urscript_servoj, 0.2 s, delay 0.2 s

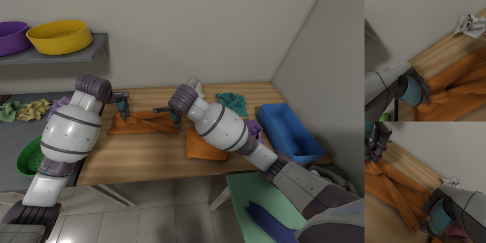R joints 52 28 -38 119 18 -102 52, 638 -101 49, -12 2 -99, 98 -14 -12, 24, tips 22 36 153, 30 80 154, 6 80 154. L joints 57 25 -28 105 27 -94 25, 739 148 70, -15 3 -99, -98 14 15, 0, tips 20 -51 154, 32 -65 155, 3 -62 155. Torso joints 464. Base. Head -14 51. Camera 198 -18 617, 61 -15 -78, -24 -97 0
servoj([0.9077, 0.4880, -0.6643, 2.0852, 0.3061, -1.7736, 0.9047]) # right
rq_move(204) # right
set_thumb([0.022, 0.036, 0.153]) # right
set_index([0.030, 0.080, 0.154]) # right
set_middle([0.006, 0.080, 0.154]) # right
servoj([1.0033, 0.4384, -0.4952, 1.8292, 0.4762, -1.6464, 0.4287]) # left
rq_move(255) # left
set_thumb([0.020, -0.051, 0.154]) # left
set_index([0.032, -0.065, 0.155]) # left
set_middle([0.003, -0.062, 0.155]) # left
set_torso([0.464])
set_base([0.000, 0.000, 0.0000])
set_head([-0.2469, 0.8939])

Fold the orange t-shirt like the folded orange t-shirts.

servoj([0.8584, 0.5149, -0.6932, 2.1876, 0.2168, -1.7654, 0.9450]) # right
set_thumb([0.021, 0.035, 0.153]) # right
servoj([0.9433, 0.4886, -0.4771, 1.9725, 0.4778, -1.6684, 0.4748]) # left
set_thumb([0.025, -0.089, 0.136]) # left
set_index([0.028, -0.039, 0.143]) # left
set_middle([0.007, -0.050, 0.148]) # left
